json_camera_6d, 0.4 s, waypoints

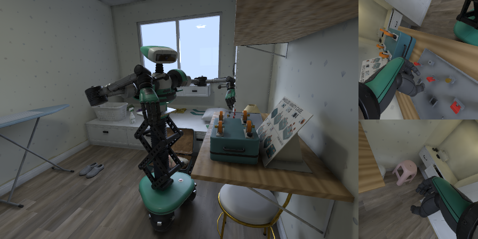R -104 -1 744, 5 95 30, 34 27 -90, 42, tips 15 18 125, 21 75 125, 4 76 125, -12 76 122, -28 78 109. L 419 -100 1373, 36 91 22, 56 -40 73, 14, tips 15 -26 124, 15 -67 125, 6 -44 75, -10 -40 66, -21 -39 59. Base. Camera 1336, -4 -95 -30
{"right": {"position": [-0.104, -0.001, 0.744], "rotation": [0.939, -0.151, 0.309, 0.340, 0.270, -0.901], "gripper": 0.042, "thumb": [0.015, 0.018, 0.125], "index": [0.021, 0.075, 0.125], "middle": [0.004, 0.076, 0.125], "ring": [-0.012, 0.076, 0.122], "little": [-0.028, 0.078, 0.109]}, "left": {"position": [0.419, -0.100, 1.373], "rotation": [-0.745, 0.144, 0.652, 0.560, -0.397, 0.727], "gripper": 0.014, "thumb": [0.015, -0.026, 0.124], "index": [0.015, -0.067, 0.125], "middle": [0.006, -0.044, 0.075], "ring": [-0.010, -0.040, 0.066], "little": [-0.021, -0.039, 0.059]}, "base": [0.000, 0.000, 0.000]}

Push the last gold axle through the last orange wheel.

{"right": {"position": [-0.104, -0.001, 0.744], "rotation": [0.939, -0.150, 0.309, 0.340, 0.269, -0.901], "gripper": 0.042, "thumb": [0.015, 0.019, 0.124], "index": [0.021, 0.075, 0.125], "middle": [0.004, 0.076, 0.125], "ring": [-0.012, 0.076, 0.122], "little": [-0.028, 0.078, 0.109]}, "left": {"position": [0.404, -0.094, 1.436], "rotation": [-0.818, 0.126, 0.561, 0.510, -0.290, 0.810], "gripper": 0.015, "thumb": [0.015, -0.026, 0.124], "index": [0.015, -0.067, 0.125], "middle": [0.007, -0.044, 0.074], "ring": [-0.010, -0.040, 0.066], "little": [-0.021, -0.039, 0.059]}, "base": [0.000, 0.000, 0.000]}
